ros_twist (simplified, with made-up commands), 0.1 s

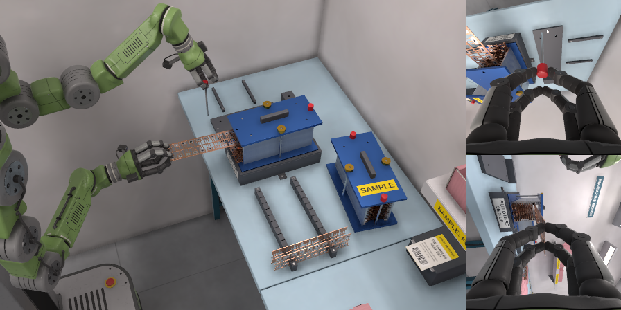R 464 43 160, 99 1 11, -11 1 99, 0, tips 19 -3 144, 18 8 145, -18 7 145, -18 -3 144. L 654 211 251, 41 -7 -91, 17 99 0, 12, tips 19 12 146, 18 -16 146, -18 -6 146, -18 4 146. Base. Camera 354 -950 1278, 20 62 -76, 94 -33 -3

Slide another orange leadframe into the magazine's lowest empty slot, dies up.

right_twist: {linear: {x: 0.123, y: 0.005, z: -0.024}, angular: {x: -0.02, y: 0.17, z: 0.00}}
right_gripper: {position: 0.000}
right_thumb: {thumb_x: 0.000, thumb_y: 0.000, thumb_z: 0.000}
right_index: {index_x: 0.000, index_y: 0.000, index_z: 0.000}
right_middle: {middle_x: 0.000, middle_y: 0.000, middle_z: 0.000}
right_ring: {ring_x: 0.000, ring_y: 0.000, ring_z: 0.000}
left_twist: {linear: {x: 0.000, y: 0.000, z: 0.000}, angular: {x: 0.00, y: 0.00, z: 0.00}}
left_gripper: {position: 0.000}
left_thumb: {thumb_x: 0.000, thumb_y: 0.000, thumb_z: 0.000}
left_index: {index_x: 0.000, index_y: 0.000, index_z: 0.000}
left_middle: {middle_x: 0.000, middle_y: 0.000, middle_z: 0.000}
left_ring: {ring_x: 0.000, ring_y: 0.000, ring_z: 0.000}
cmd_vel: {linear: {x: 0.000, y: 0.000}, angular: {z: 0.00}}
